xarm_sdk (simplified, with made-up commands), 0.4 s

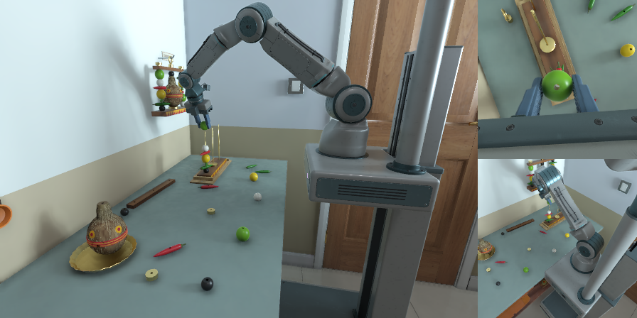R 616 -216 259, -11 -41 -91, -97 25 0, 38. Base. Camera 229 862 434, 20 -94 -28, -98 -21 1
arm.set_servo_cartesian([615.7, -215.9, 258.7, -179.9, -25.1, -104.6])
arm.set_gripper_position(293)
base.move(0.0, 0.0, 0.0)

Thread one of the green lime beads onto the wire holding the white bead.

arm.set_servo_cartesian([615.4, -215.8, 251.5, -180.0, -25.1, -104.6])
arm.set_gripper_position(230)
base.move(0.1, 0.0, 0.0)
